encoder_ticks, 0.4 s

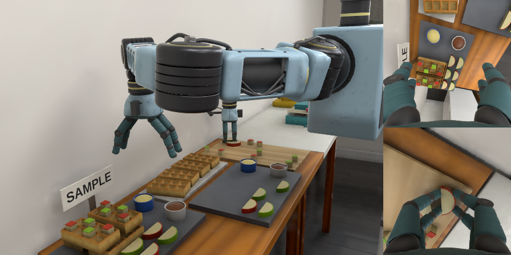R joints 85 42 -110 64 -83 67 -100, 565 -322 878, 0 0 -100, 51 -86 0, 18, tips 19 -17 130, 19 18 131, -19 18 130, -19 -17 130. L joints 106 76 -100 115 -85 93 -122, 417 328 1061, 0 0 -100, -95 -32 0, 112, tips 19 71 128, 19 -71 128, -19 -71 128, -19 71 128. Torso joints 758. Base. Camera -127 889 1331, 57 -78 -28, -81 -58 -4
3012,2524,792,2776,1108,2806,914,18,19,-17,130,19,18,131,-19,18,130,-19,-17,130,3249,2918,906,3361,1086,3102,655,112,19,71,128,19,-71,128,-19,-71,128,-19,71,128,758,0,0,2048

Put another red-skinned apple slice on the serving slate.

3027,2534,794,2793,1107,2819,920,3,19,-12,129,19,10,128,-19,10,128,-19,-10,128,3249,2918,906,3361,1086,3102,655,112,19,71,128,19,-70,128,-19,-70,128,-19,71,128,758,0,0,2048
